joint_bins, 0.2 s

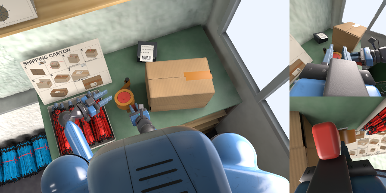R joints -41 -11 105 -30 -45 -143, 471 20 118, 79 22 -57, -27 96 0, 22. L joints 21 -3 104 79 -83 -77, 505 144 249, 49 -86 -17, -87 -50 0, 30. Torso joints 741. Base. Camera 15 24 1416, 37 -5 -93, -14 -99 0

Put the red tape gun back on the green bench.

132 132 121 152 120 102 0 130 127 129 128 128 128 81 128 128 128 128
